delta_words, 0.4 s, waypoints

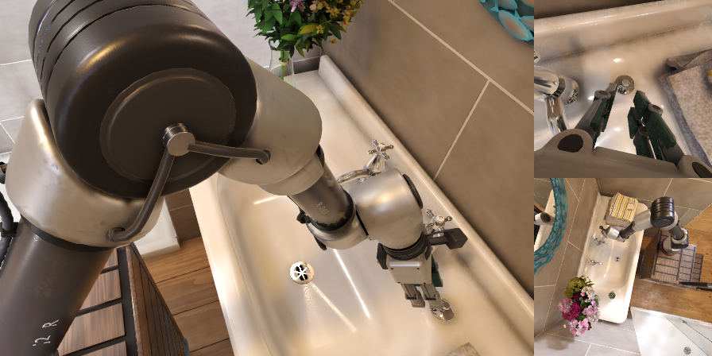R 289 623 269, 48 87 -14, -28 0 -96, 29. Camera 1522, 1 76 65, 100 -1 0

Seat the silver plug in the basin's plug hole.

R right 60 down 26 near 16 tipaway 0
